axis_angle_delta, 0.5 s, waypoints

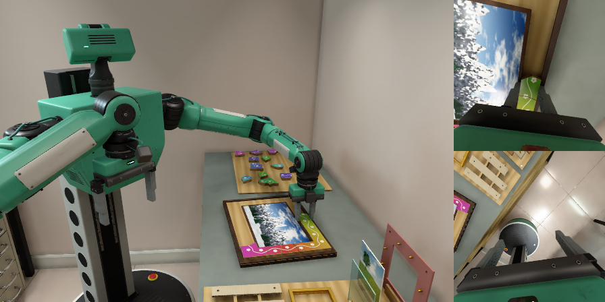R 447 -225 293, 0 -1 -100, 0 -100 1, 110. L 606 356 32, 0 0 -100, 70 71 0, 38. Base. Camera 981 -581 638, -57 75 -35, 80 60 -1

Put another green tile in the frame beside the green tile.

right position: 0.0 0.0 0.0
left position: 0.0 0.0 0.6; rotation: -0.56 0.66 -0.50 0.2; gripper: 5.1
base: 0.0 0.0 0.0
